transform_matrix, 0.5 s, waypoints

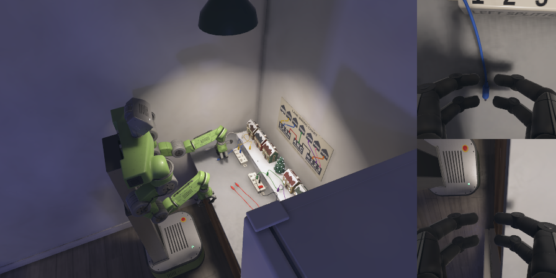R 292 -157 49, 0 0 -100, 100 0 0, 20, tips 19 -18 131, 18 18 131, -18 19 131, -18 -19 131. L 539 169 30, 0 0 -100, 0 -100 0, 18, tips 18 17 130, 18 -17 130, -18 -17 130, -18 17 130. Base. Camera 77 -1041 1532, 21 67 -71, 93 -36 -7
right matrix: 0.003 1.000 0.002 0.292 1.000 -0.003 -0.003 -0.157 -0.003 0.002 -1.000 0.049; gripper: 0.020; thumb: 0.019 -0.018 0.131; index: 0.018 0.018 0.131; middle: -0.018 0.019 0.131; ring: -0.018 -0.019 0.131
left matrix: 1.000 0.002 0.004 0.539 0.002 -1.000 0.002 0.169 0.004 -0.002 -1.000 0.030; gripper: 0.018; thumb: 0.018 0.017 0.130; index: 0.018 -0.017 0.130; middle: -0.018 -0.017 0.130; ring: -0.018 0.017 0.130
base: 0.000 0.000 0.000

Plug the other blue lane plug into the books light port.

right matrix: 0.003 1.000 0.002 0.292 1.000 -0.003 -0.004 -0.157 -0.004 0.002 -1.000 0.048; ring: -0.018 -0.019 0.130
left matrix: 1.000 -0.016 0.003 0.539 -0.016 -1.000 0.002 0.168 0.003 -0.003 -1.000 -0.002; thumb: 0.018 0.017 0.131; index: 0.018 -0.017 0.131; middle: -0.018 -0.017 0.131; ring: -0.018 0.017 0.131
